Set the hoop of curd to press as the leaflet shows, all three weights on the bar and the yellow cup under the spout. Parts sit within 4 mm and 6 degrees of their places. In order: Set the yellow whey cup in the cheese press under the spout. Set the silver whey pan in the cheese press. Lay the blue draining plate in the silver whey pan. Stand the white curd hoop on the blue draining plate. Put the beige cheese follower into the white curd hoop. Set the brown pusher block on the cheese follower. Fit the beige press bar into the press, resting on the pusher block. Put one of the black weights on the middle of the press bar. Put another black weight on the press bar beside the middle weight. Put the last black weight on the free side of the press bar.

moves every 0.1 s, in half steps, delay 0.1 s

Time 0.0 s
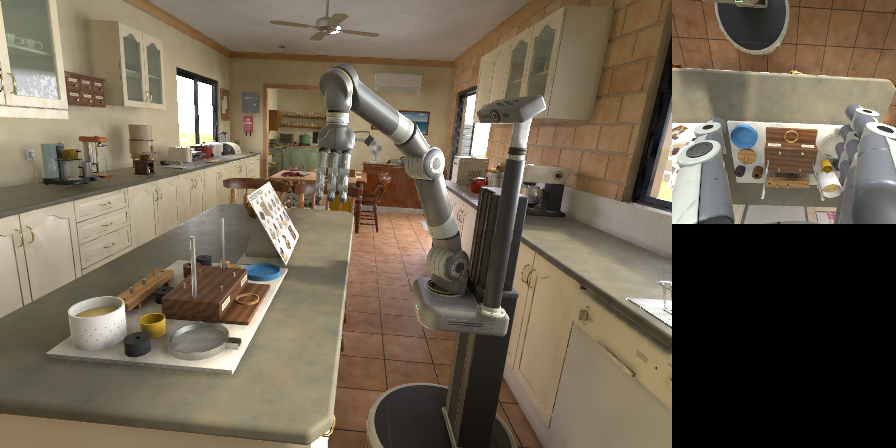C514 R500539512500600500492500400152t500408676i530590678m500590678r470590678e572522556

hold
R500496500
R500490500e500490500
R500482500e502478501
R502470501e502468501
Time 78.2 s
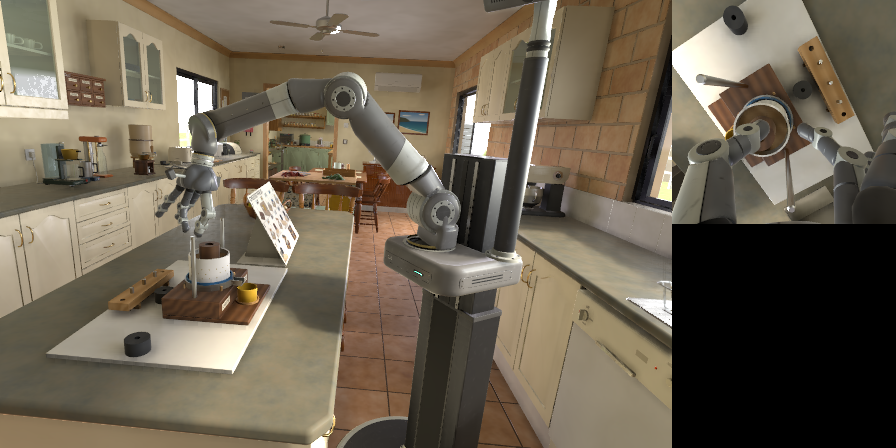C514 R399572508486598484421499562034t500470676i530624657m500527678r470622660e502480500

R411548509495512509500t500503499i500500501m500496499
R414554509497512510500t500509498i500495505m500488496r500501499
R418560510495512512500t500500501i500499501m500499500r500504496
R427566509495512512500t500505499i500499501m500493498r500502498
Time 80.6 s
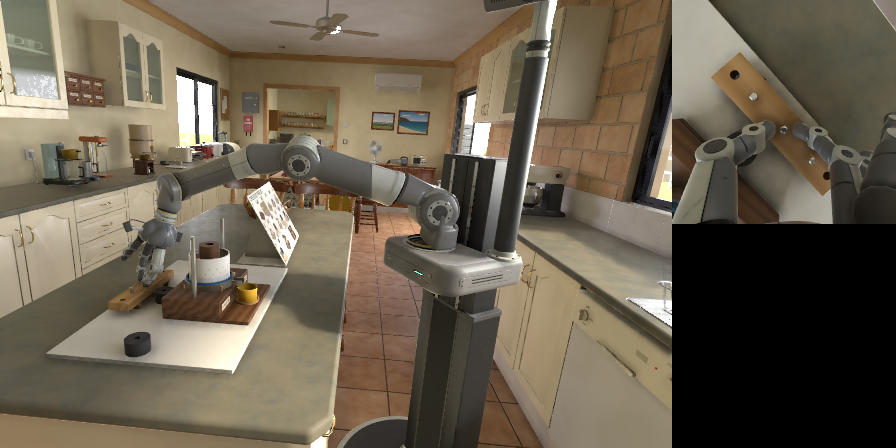C514 R364612511471594481435495576023t500476675i530625657m500522678r470618663e477519507

Rt500504501m500495500
Rm500495500r500507494
Rt500505500m500495500
Rt500506500m500495500
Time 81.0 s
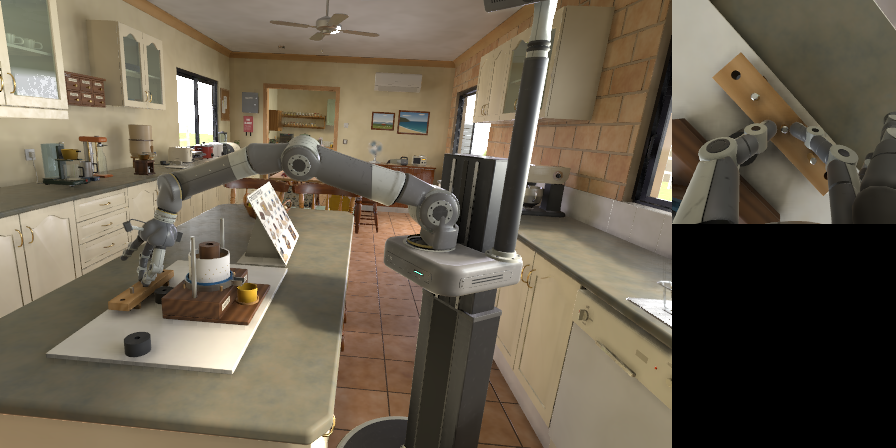C514 R364611511471594481435496576016t500478676i530625657m500518678r470624657e478519507

Rt500506500m500495500
Rt500506500m500499500
R500506503t500506500
Rt500506500
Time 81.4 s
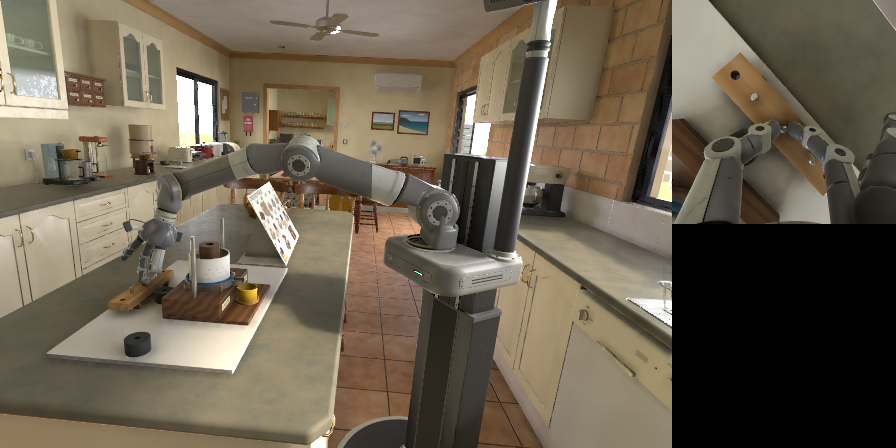C514 R364611511471594481435496576008t500484676i530625657m500515679r470625657e477519507

Rt500508496i500497503m500485494r500498501
Rt500515492i500493506m500472486r500495504
Rt500522488i500493506m500463479r500492506
Ri500492506m500465480r500492506
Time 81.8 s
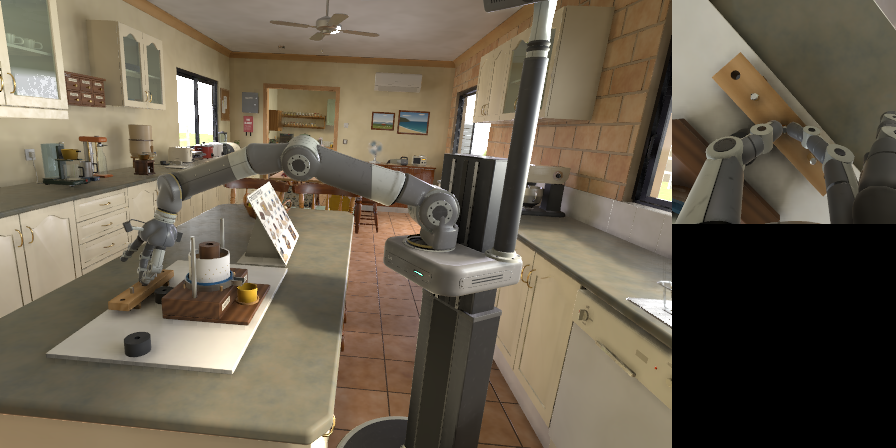C514 R364612511471594481435496576004t500486675i530621660m500513678r470621660e478519507

Ri500492506r500492506
Ri500492506m500466481r500492505
Ri500492505r500492505
Ri500492505r500492505
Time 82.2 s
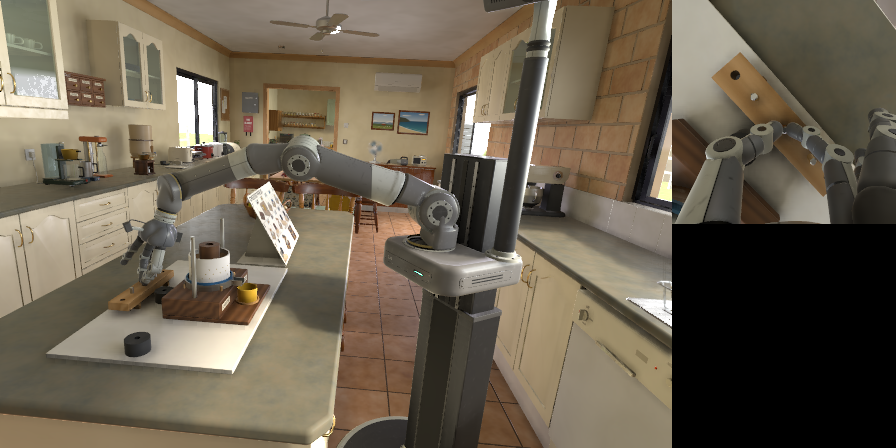C514 R364612511471594481435495576003t500486675i530612667m500513677r470611667e478519507

R500502503i500492505r500492505
R500488503i500492505r500492504
R500468503i500492504r500492504
R506436500i500495502r500493504
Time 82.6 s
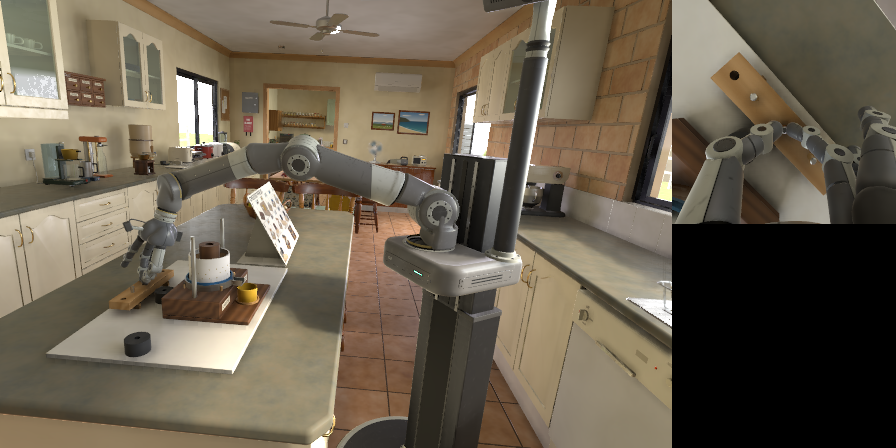C514 R364610511471594481435496576003t500486675i530602673m500513678r470602672e478519507

R513414498
R521402497i500496501r500496502
R531402497
R542404496
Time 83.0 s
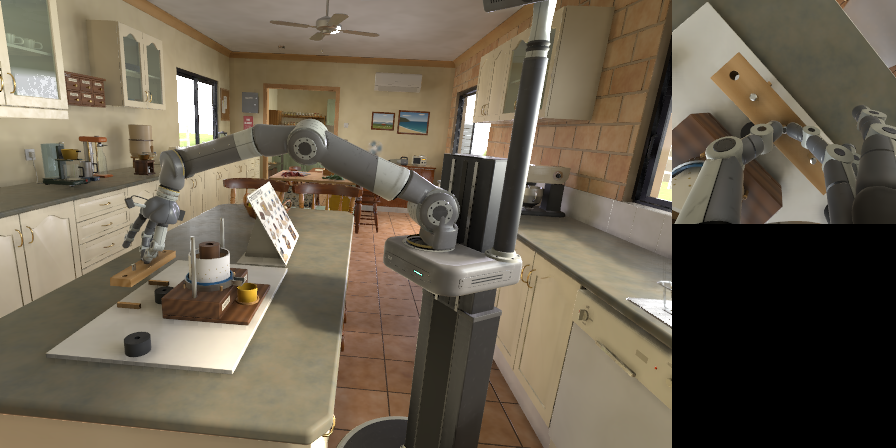C514 R368592511471594481435495576003t500486675i530596675m500513678r470596676e482508506

R554406496
R562412495
R567418492
R575424492
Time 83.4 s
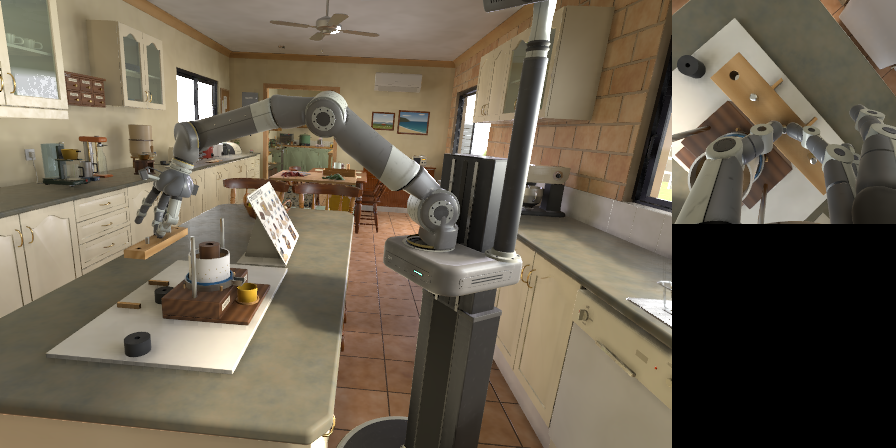C514 R380573510470594481435495576003t500486675i530594676m500513677r470595676e493490503

R579428493
R583432494501500498500e577434484
R584438490
R587448490
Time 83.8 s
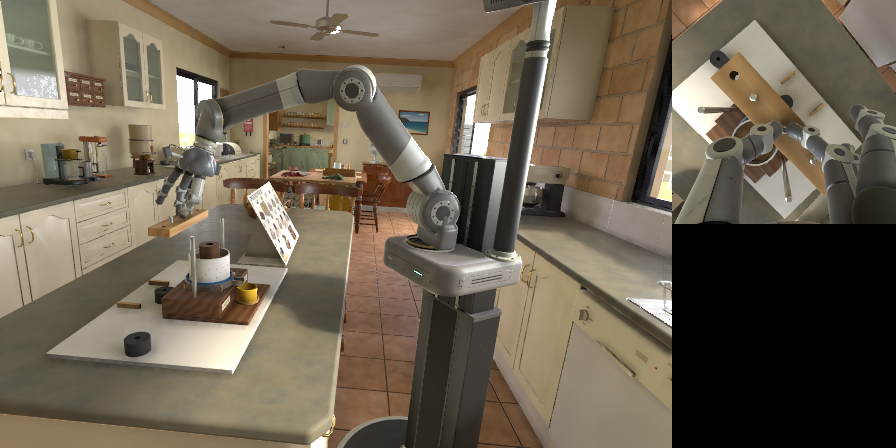C514 R397557509470593482435494576003t500486675i530594676m500513677r470595676e510473501

R587462493
R566492496
R537520497
R514526496
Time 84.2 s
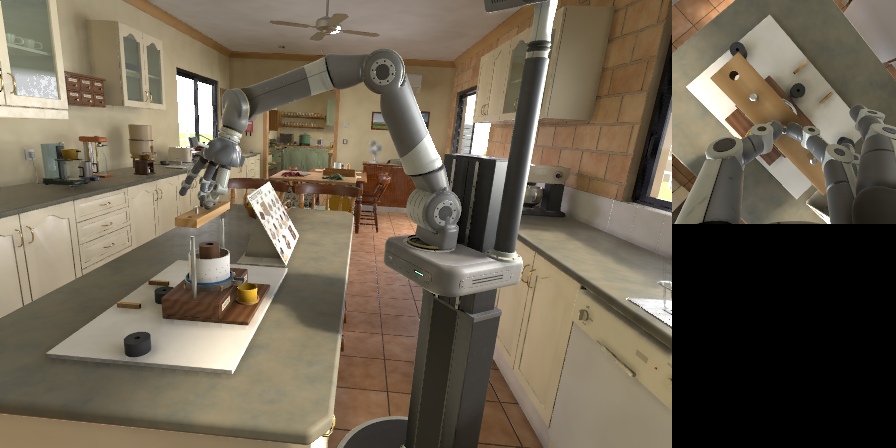C514 R413552508470593482435494576003t500486675i530594676m500513677r470595676e527463501

R504514498
hold
hold
hold
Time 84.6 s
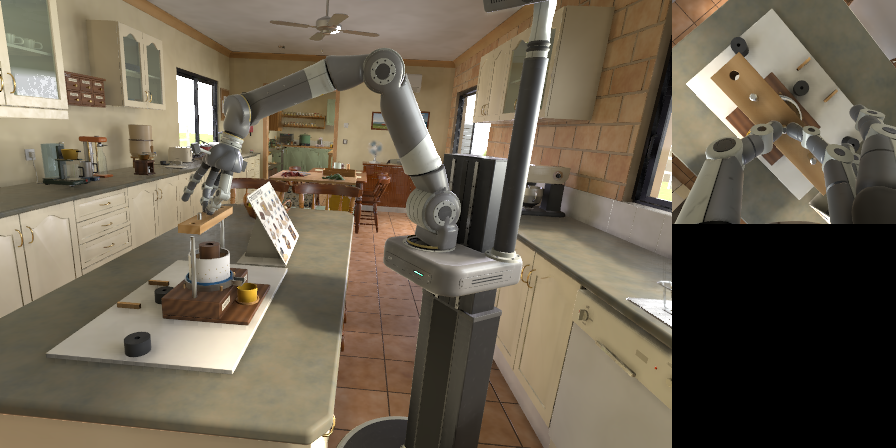C514 R414555508471594482435494576003t500486675i530594676m500513677r470595676e527462501

hold
hold
R500502500500502497500
R500508497
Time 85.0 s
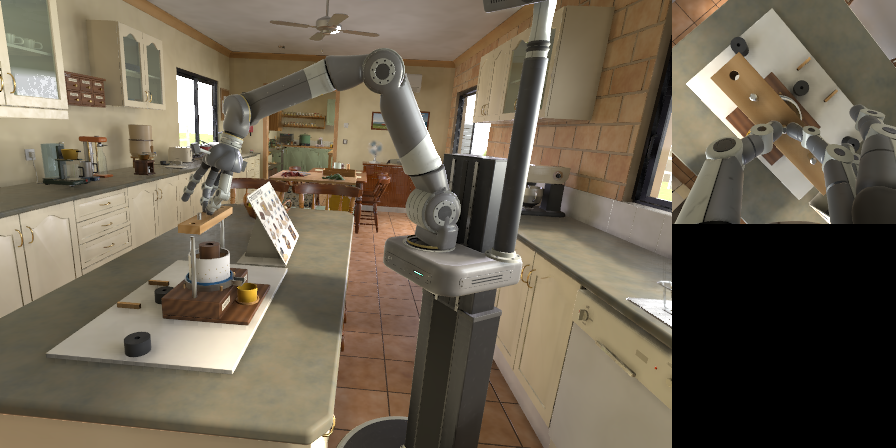C514 R414555508471594482435495576003t500486675i530594676m500513677r470595676e527462501

R500512497
R501510498
R502508501
R500510500
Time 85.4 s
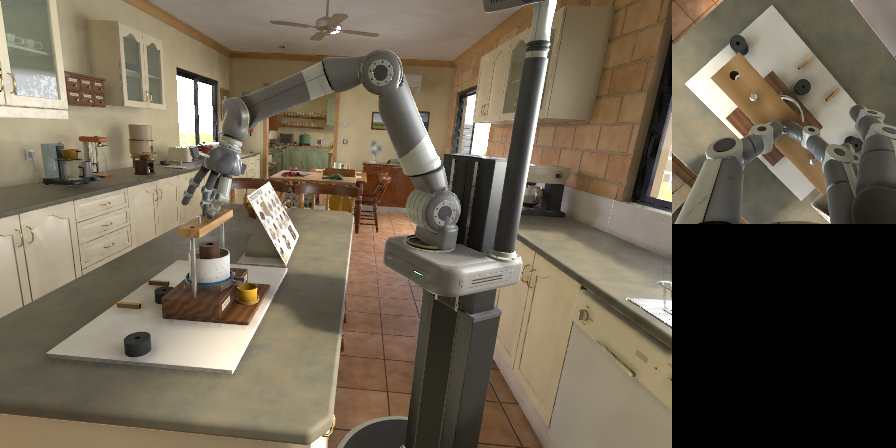C514 R414558507472594482435495576003t500486675i530594676m500513677r470595676e526463500

R500510500
R500510500
R500510500
R501510498
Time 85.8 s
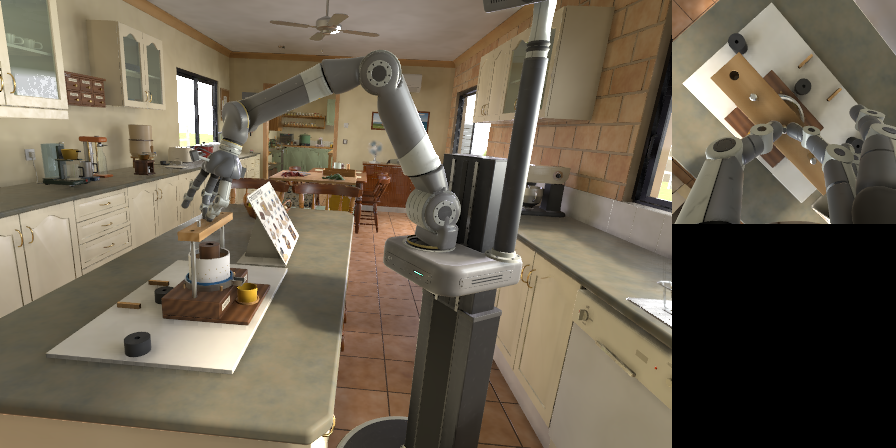C514 R414560507472594482435496576003t500486675i530594676m500513677r470595676e525463500

R501510498
R500510500
R500508500
R500508500
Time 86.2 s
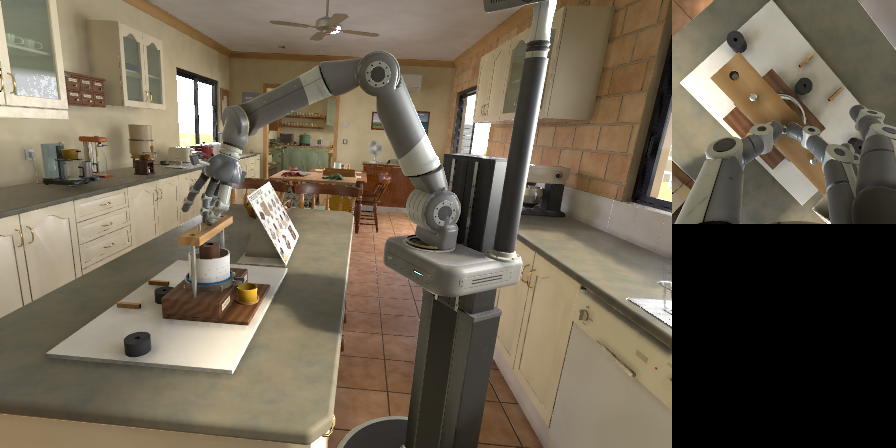C514 R414563507472594482435495576003t500486675i530594676m500513677r470595676e524464500

R502508501
R502510501
R500510500
R500510500
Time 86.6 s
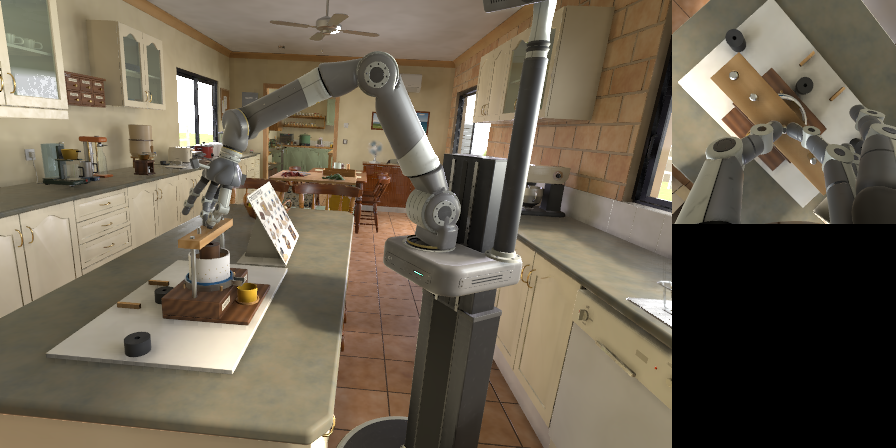C514 R414565507472594482435496576003t500486675i530594676m500513677r470595676e524464500

R500510500
R500510500
R502510501
R502510501
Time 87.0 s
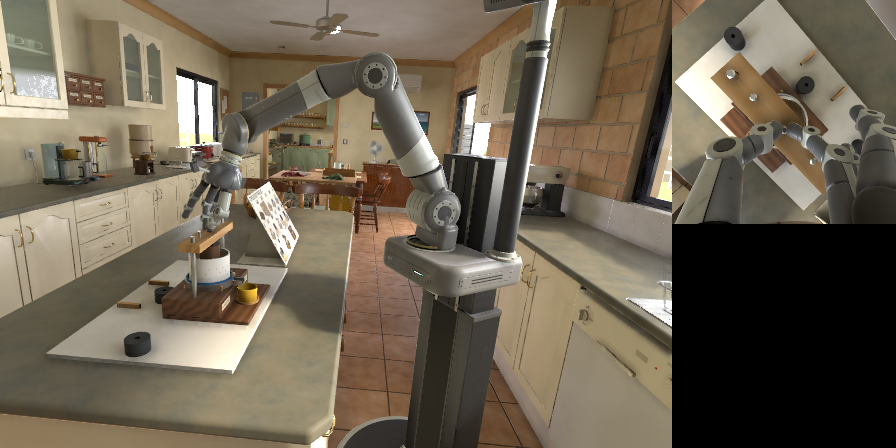C514 R414568507472594482435496576003t500486675i530594676m500513677r470595676e523465500

R500510500
R500510500
R500510500
R502508501
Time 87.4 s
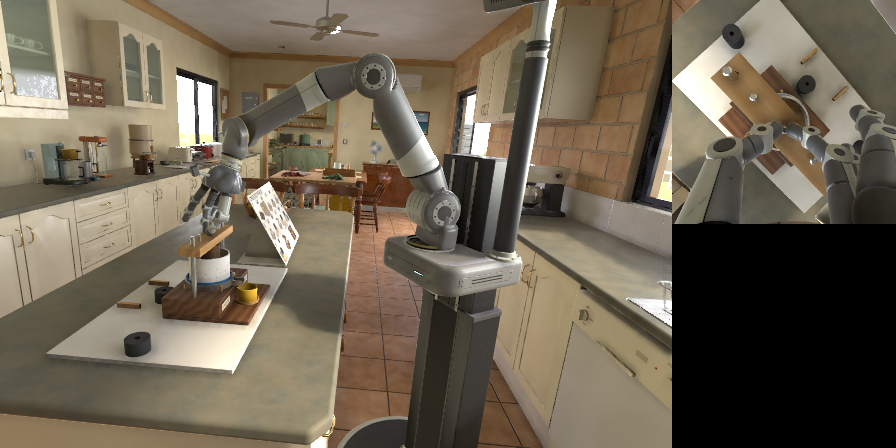C514 R414570507472594482435496576003t500486675i530594676m500513677r470595676e522465500

hold
R500500500
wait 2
Rt500516492m500474487
Rt500506498m500491497
Rt500499500m500501500
Rt500498500m500502500
R500502500t500497500m500503500
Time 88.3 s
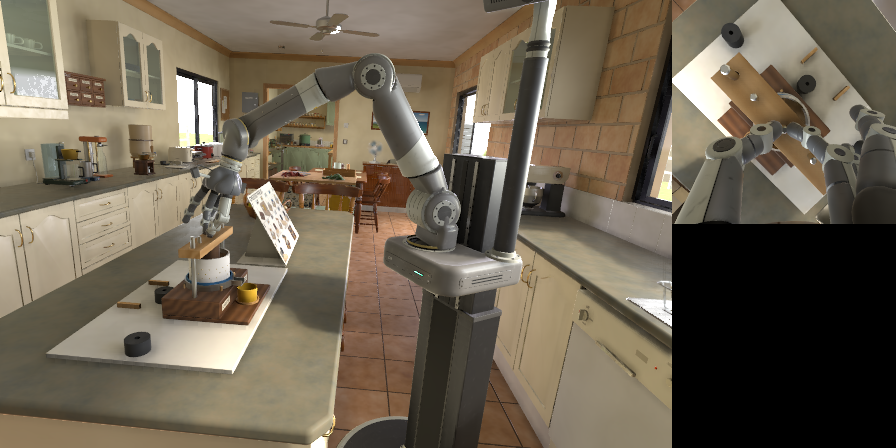C514 R414571507472594482435495576006t500485676i530594676m500515678r470595676e521466500

Rt500496500m500503500
Rt500492500i500514493m500506500r500514493
Rt500491501i500517491m500504500r500517491
Rt500491501i500521488m500503500r500520488
Rt500493501i500515490r500517488
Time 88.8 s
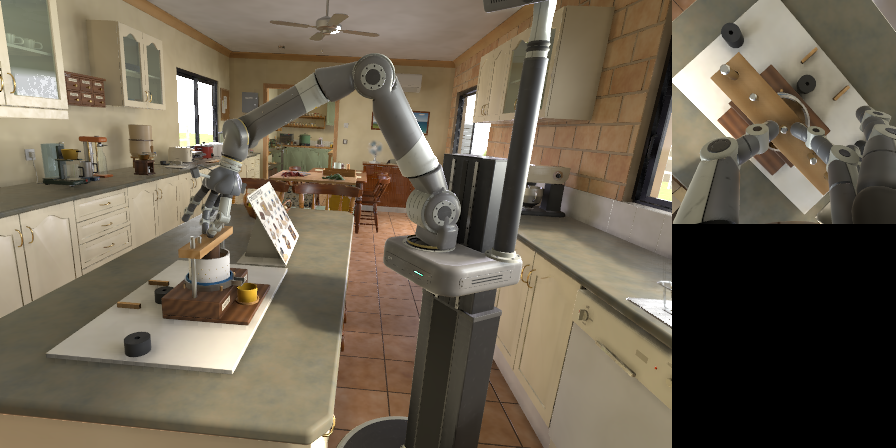C514 R414571507472594482435495576017t500480675i530605671m500520678r470605671e521466500

R500500500t500494501i500512491r500513490
R500488500i500508493r500509493
R496474499501500498500i500506495
R479460498503504497500t500501500
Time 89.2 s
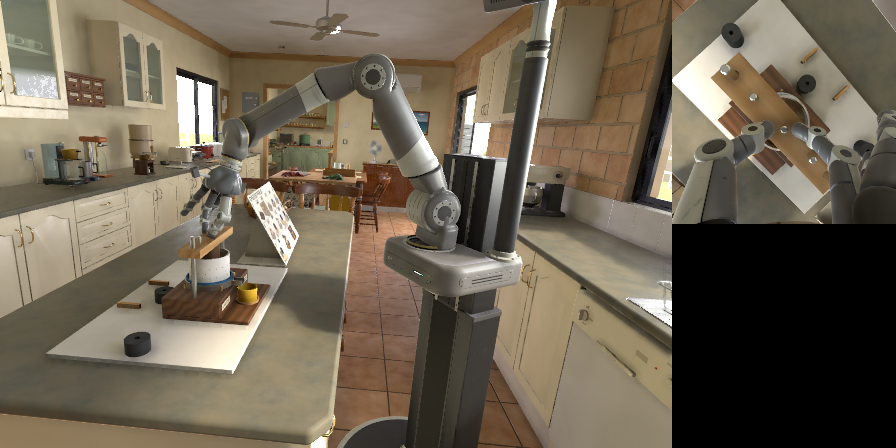C514 R414570507472594482435496576024t500474676i530621660m500521678r470623659e522465500

R456458497502506494500t500498500m500505500
R431484494505508491500t500499500
R413516494508512488500t500498500m500505500
R411542493507514485500t500494500m500507500
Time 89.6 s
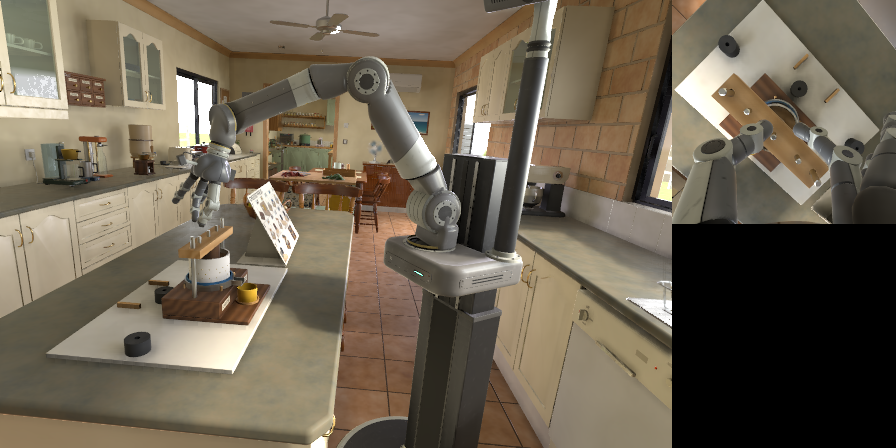C514 R405563507475596485439496579028t500472676i530625657m500524678r470625657e515470497

R420558495506514487500t500497500m500504500
R437570497508514488500t500491500m500509500
R450580497508514488500t500497500m500503500
R461590496505514488500t500489500m500510500
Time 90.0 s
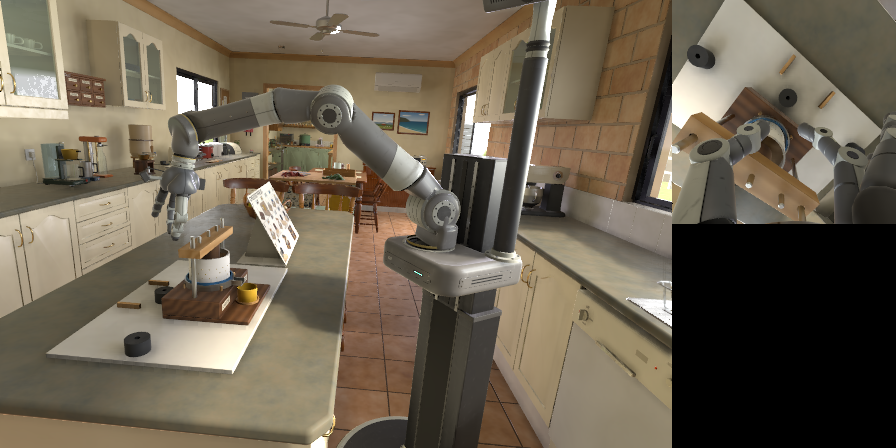C514 R388575505486599493447498585039t500468676i530625657m500530678r470625657e494490494

R470594498505514488500t500497500m500503500
R482592500505514488500t500489500m500510500
R490586499505514488500m500508500
R496572499504510493500
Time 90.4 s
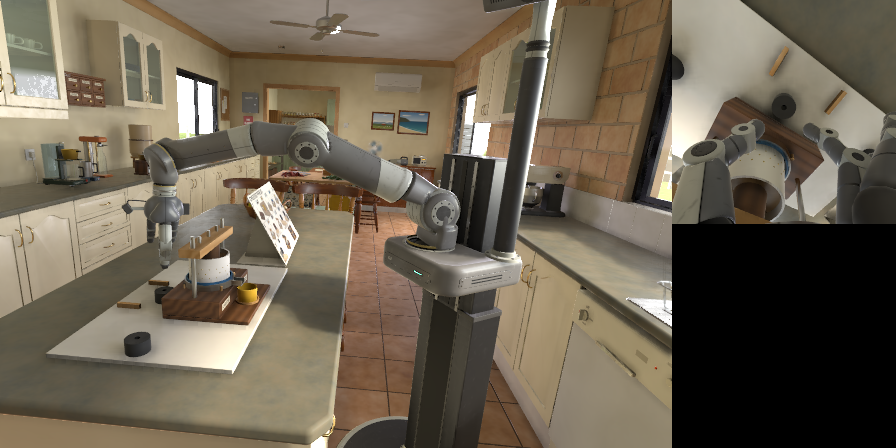C514 R382595505496600498457500590054t500461676i530625657m500538678r470625657e482511494

R497554500501504496500
R499530502
R499512502
R498502499
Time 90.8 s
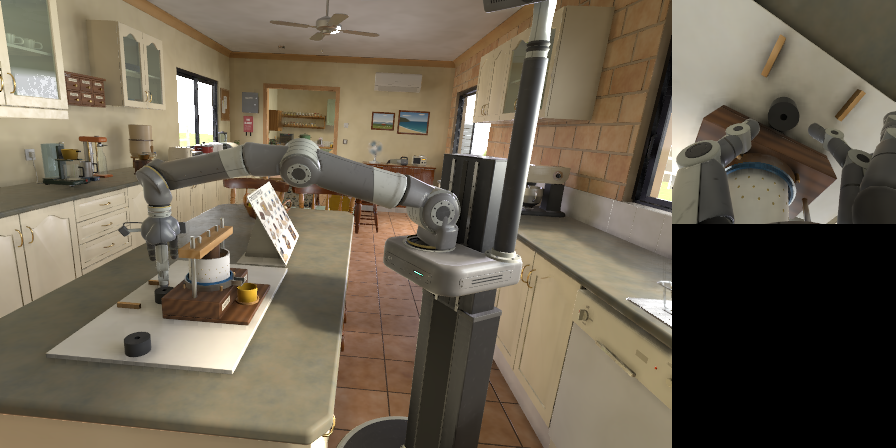C514 R381607505501600500461500592067t500454676i530625657m500544678r470625657e478522495

R501500498
hold
R500500500500502500500
hold
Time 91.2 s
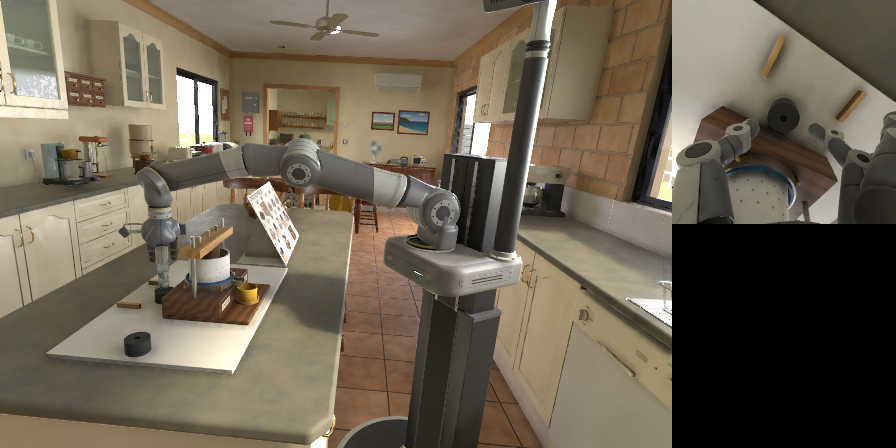C514 R381608505500600500461500592067t500454676i530625657m500544678r470625657e478521495

hold
R500510500
R500524500
R500540500
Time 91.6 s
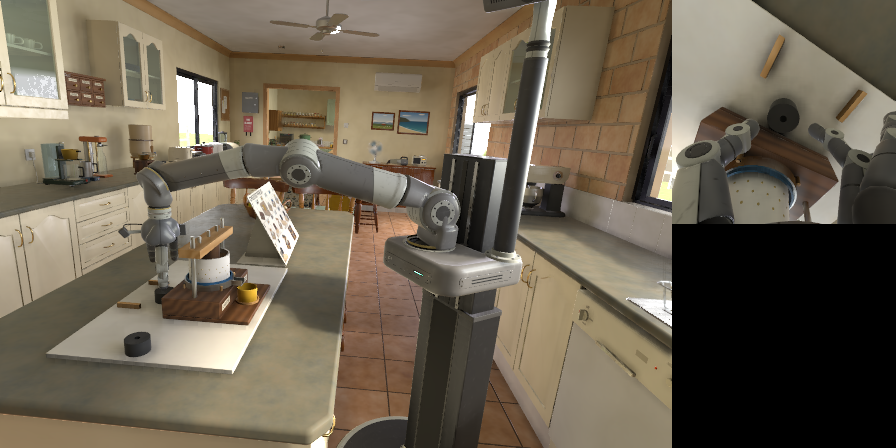C514 R381609505500600500462500592067t500454676i530625657m500544678r470625657e478522495

R500546500
R502542501
R500528500
R500516500
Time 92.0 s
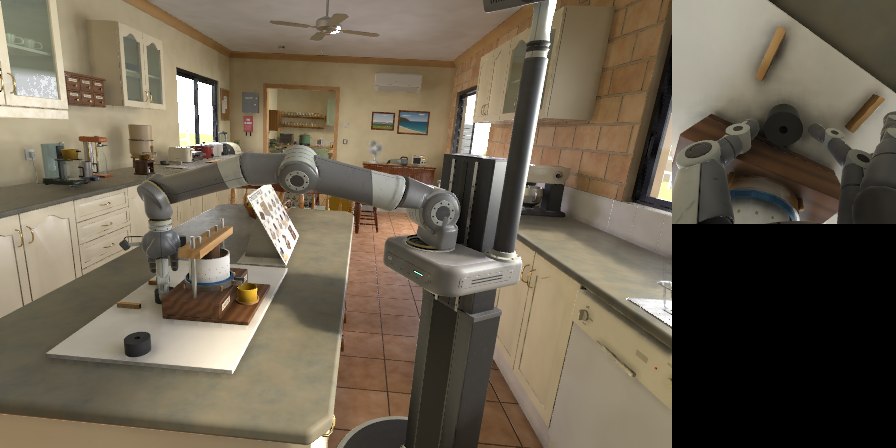C514 R381618505500600500462500592067t500454676i530625657m500544678r470625657e477526495

hold
hold
Rt500504500m500496500
Rt500512500m500488500
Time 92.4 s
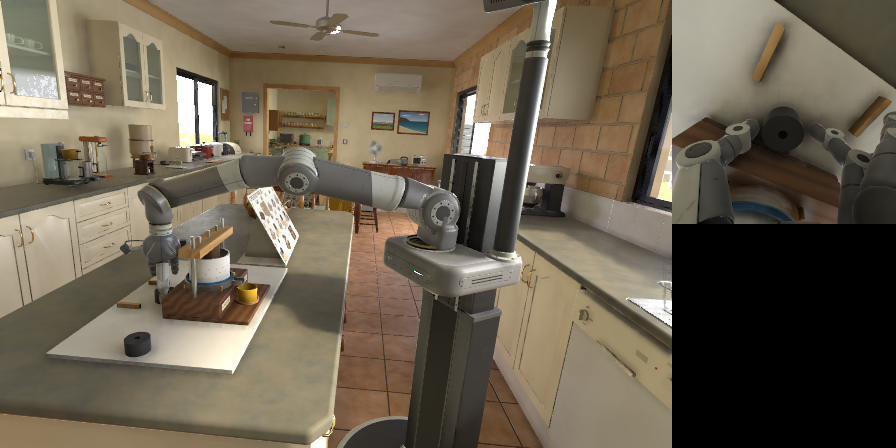C514 R381620505500600500462500592067t500454676i530625657m500544678r470625657e476527495

Rt500512500m500488500
Rt500512500m500488500
Rt500505498i500498502m500493498r500499501
Rt500513496i500493506m500479493r500496503
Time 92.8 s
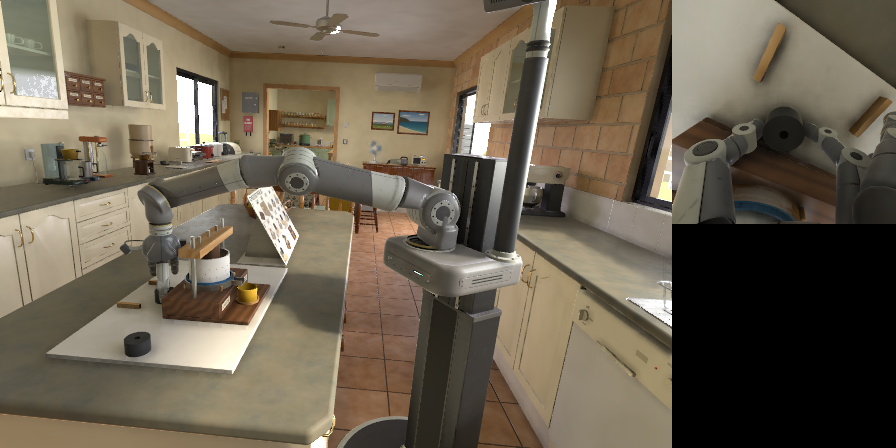C514 R381620505500600500462500592050t500462677i530625657m500535679r470625657e476527495

Rt500522493i500493506m500467487r500492506
Rt500524493i500492506m500465487r500492506
Rt500526492i500492506m500464487r500492506
Ri500492506r500492506
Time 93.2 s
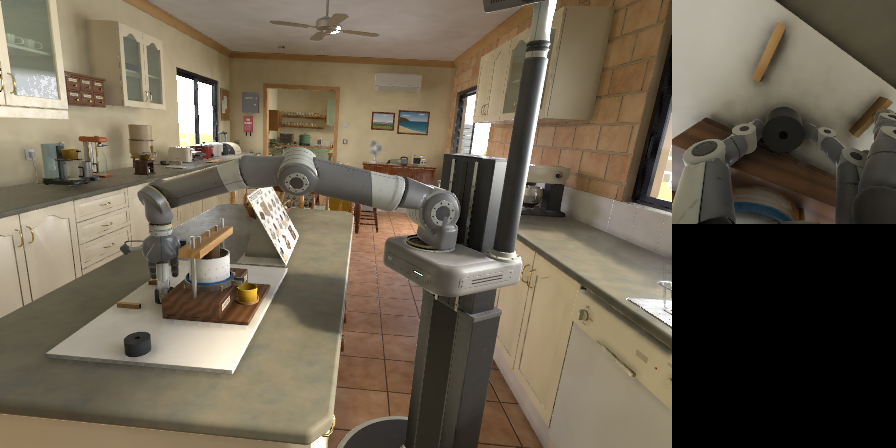C514 R381620505500600500461500592047t500463676i530616664m500533678r470617663e476527495

Ri500492505r500492505
Ri500492505r500492505
Ri500492505r500492505
Ri500492505r500492505
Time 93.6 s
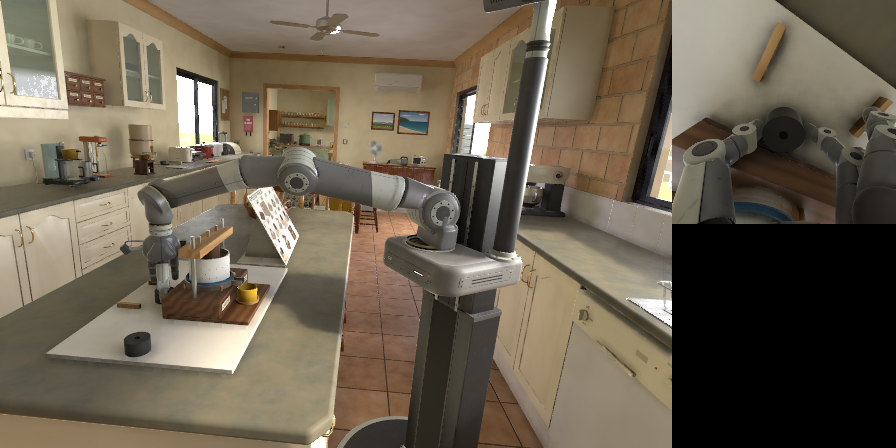C514 R381620505500600500462500592047t500463676i530607670m500533678r470607670e476527495

Ri500492504r500492505
R500496500r500493504
hold
Ri500496502r500498501
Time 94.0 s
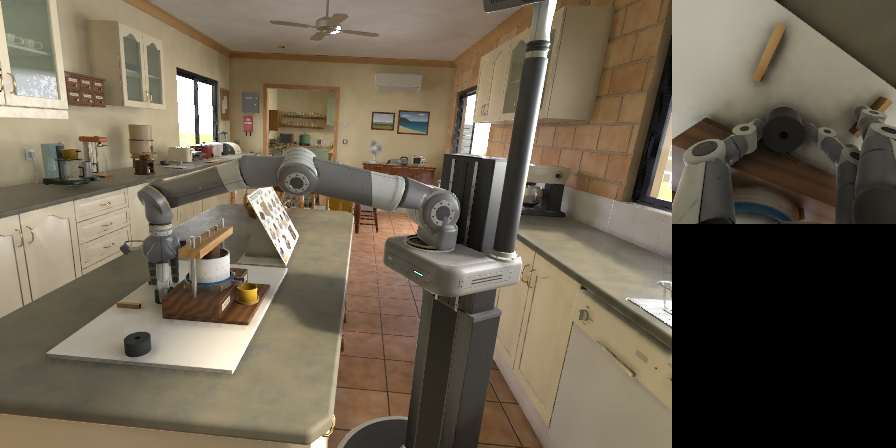C514 R381620505500600500462500592047t500463676i530598675m500533678r470598676e476527495

R502496501
hold
hold
R500478500
R500458500500498500500
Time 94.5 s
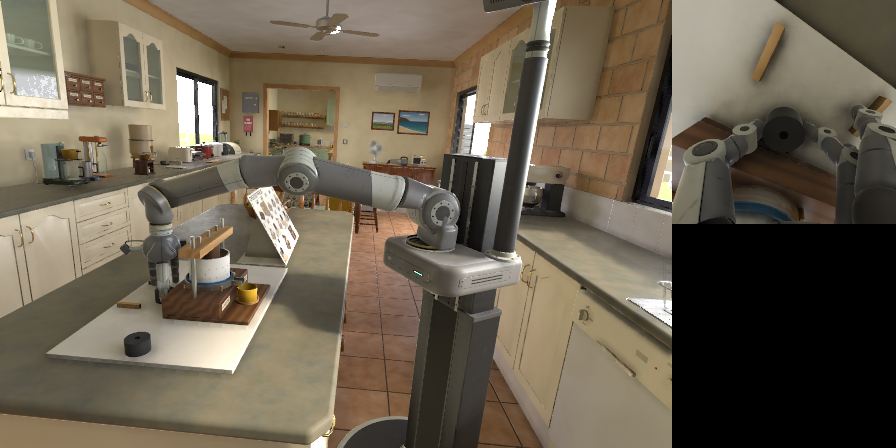C514 R381620505500600500462500592047t500463676i530595677m500534678r470597676e476527495

R501430498500486500500
R503406500500474500500
R503390500500468500500
R507388501500464500500
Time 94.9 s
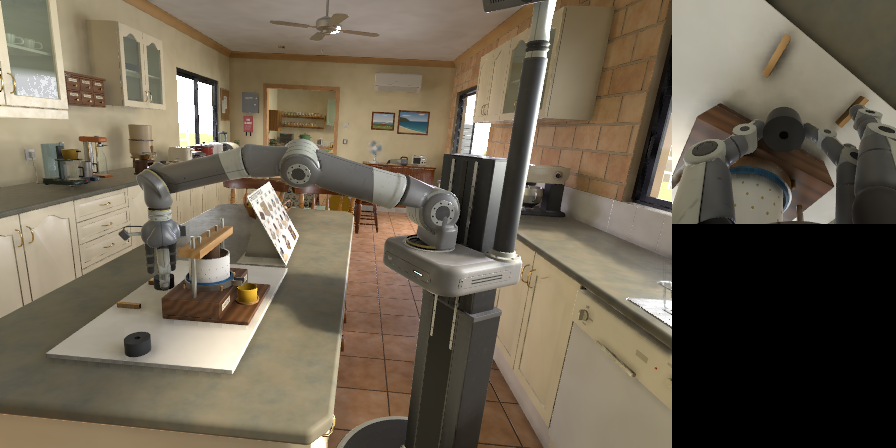C514 R381606505500600500452500588047t500464676i530594677m500534678r470597676e478520495

R513390500500462500500
R517388501500462500500
R526390501501462498500
R536394501500462497500
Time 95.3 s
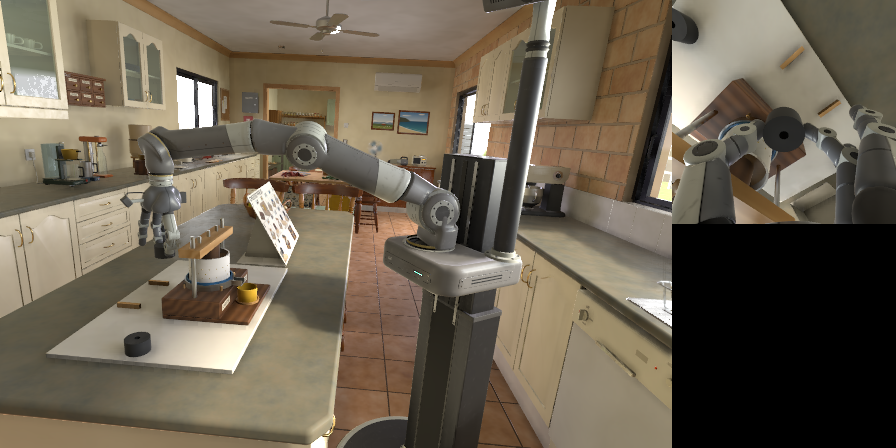C514 R383583505499600500430499571047t500464676i530594677m500534678r470597676e482509497

R554408501500462497500
R571422503501462498500
R584450503500464500500
R590476505500468497500
